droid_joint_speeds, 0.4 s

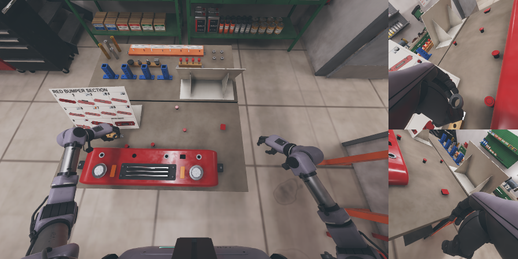R joints -20 49 114 58 -50 -22, 391 -391 142, 3 1 -100, 82 57 3, 40, tips 15 19 124, 23 74 126, 5 75 125, -11 40 66, -27 38 59. L joints 7 42 79 72 -65 -56, 470 483 107, 2 -1 -100, -75 66 -2, 28, tips 15 -24 125, 22 -67 126, 5 -67 126, -11 -41 63, -27 -38 57. Torso joints 668. Base. Head 0 69. Camera 216 0 875, 36 0 -93, 0 -100 0

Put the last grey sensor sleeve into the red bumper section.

[0.01, 0.00, 0.00, 0.00, 0.00, 0.00, 0.58, 0.000, 0.000, 0.000, 0.000, 0.000, 0.000, 0.000, 0.000, 0.000, 0.000, 0.000, 0.000, 0.000, 0.000, 0.000, -0.69, 0.11, 0.83, -0.15, 0.35, 0.54, 0.87, 0.000, 0.000, 0.000, 0.000, 0.000, 0.000, 0.000, 0.000, 0.000, 0.000, 0.000, 0.000, 0.000, 0.000, 0.000, 0.000, 0.000, 0.000, 0.000, 0.00, 0.00]
